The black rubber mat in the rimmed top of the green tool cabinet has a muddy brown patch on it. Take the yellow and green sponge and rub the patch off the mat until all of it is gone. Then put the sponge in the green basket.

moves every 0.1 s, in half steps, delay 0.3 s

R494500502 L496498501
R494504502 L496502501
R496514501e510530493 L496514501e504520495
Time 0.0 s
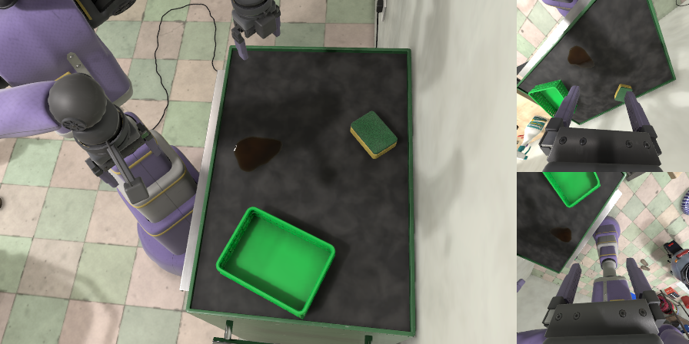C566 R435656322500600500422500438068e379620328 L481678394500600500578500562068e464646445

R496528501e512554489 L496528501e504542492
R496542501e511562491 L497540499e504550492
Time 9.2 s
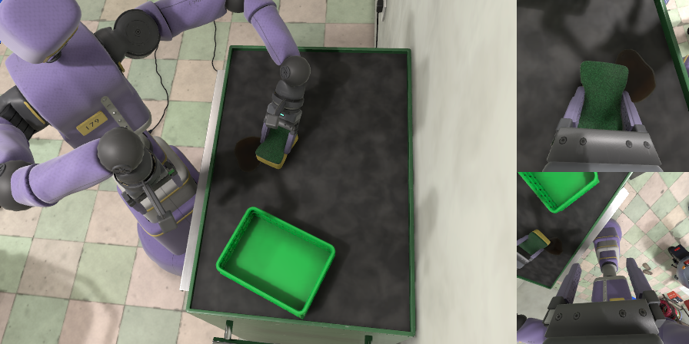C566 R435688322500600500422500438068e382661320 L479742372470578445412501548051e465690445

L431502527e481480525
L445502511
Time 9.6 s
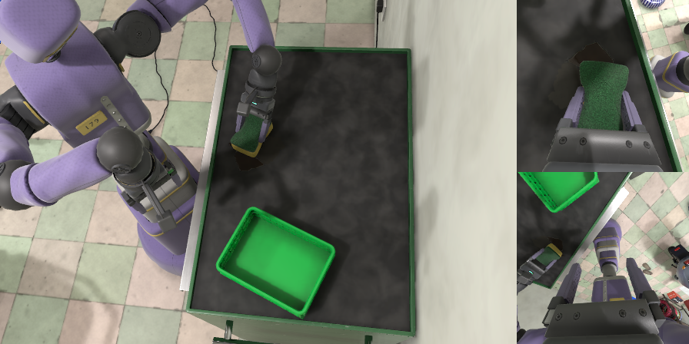C566 R435688322500600500422500438068e382661320 L464742379471578445412501548051e458682453

L526502449
L553502450
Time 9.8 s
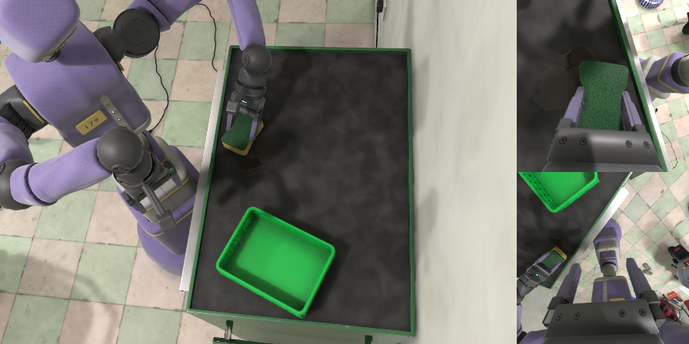C566 R435688323500600500422500438068e382661320 L461742378470578445412501548051e459682453

L564500452
L565500454
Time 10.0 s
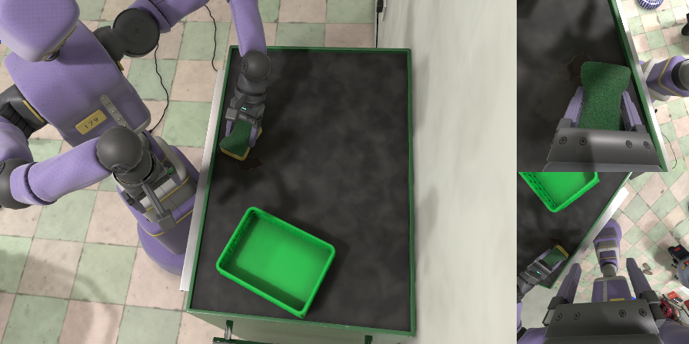C566 R435688322500600500422500438068e382661320 L464742373470578446413500549051e462686449

L552500456
L529500457
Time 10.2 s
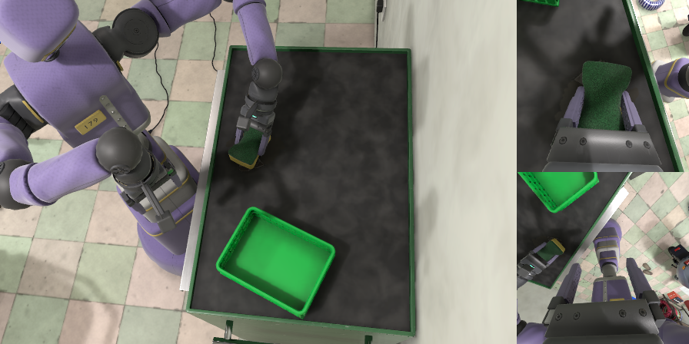C566 R435688322500600500422500438068e382661320 L471742368469578446413499549051e465691444

L495500460
L464500468
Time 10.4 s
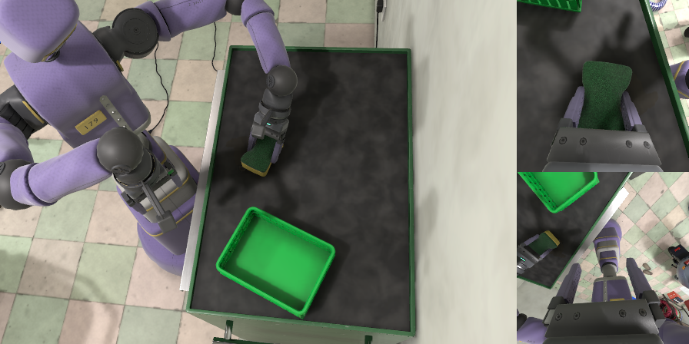C566 R435688322500600500422500438068e382661320 L477742363469578446413499549051e467694438

L443502497
L432502528
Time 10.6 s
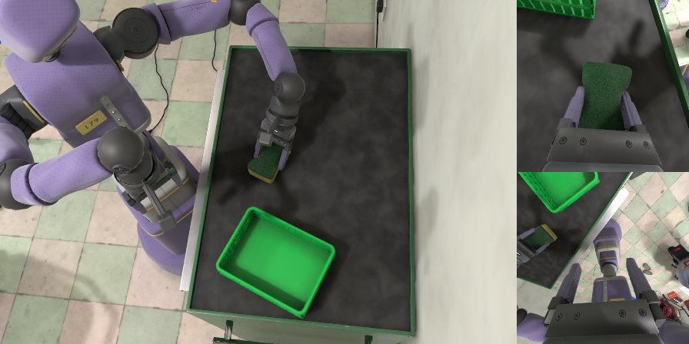C566 R435688322500600500422500438068e382661320 L478742358469578446413500549051e469696435

L429500545
L430498547
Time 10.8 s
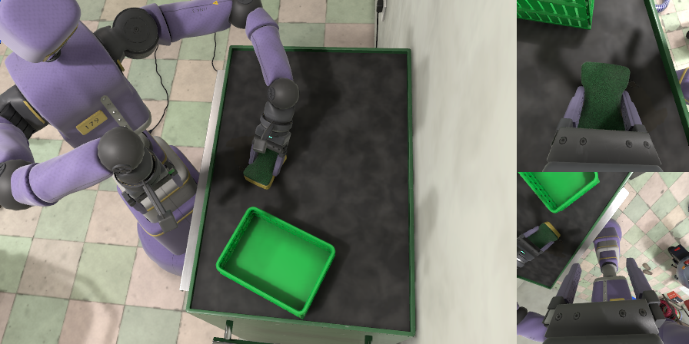C566 R435688322500600500422500438068e382661320 L473742357470578445413500549051e468696436

L450488533
L473474513
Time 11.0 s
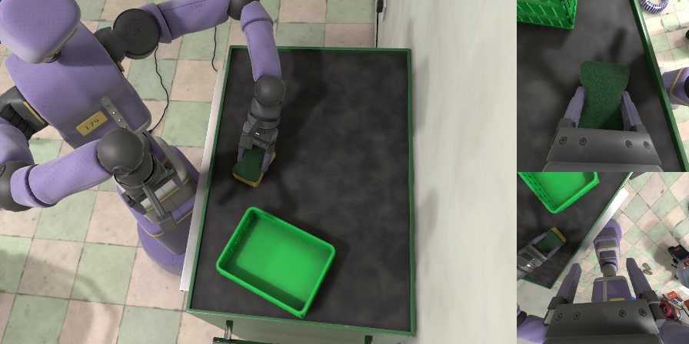C566 R435688322500600500422500438068e382661320 L465742362470578445412501548051e466692442

L492456481
L505442453
